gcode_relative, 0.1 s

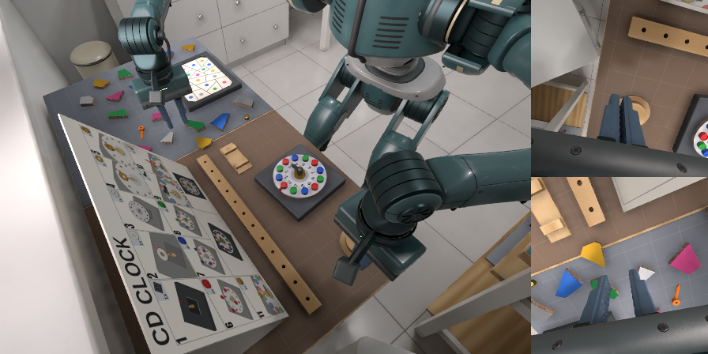R 522 -225 851, -1 0 -100, 95 -31 0, 25. L 509 289 858, 1 0 -100, -17 -99 0, 3. Base. Camera 719 321 1332, -38 -45 -81, -71 70 -6

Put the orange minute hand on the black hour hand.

T1 G91 G1 X8.9 Y-25.0 Z-0.2 A-0.1 B-0.4 C-0.9 S25.5
T2 G91 G1 X0.0 Y0.0 Z0.0 A0.0 B0.0 C0.0 S6.7
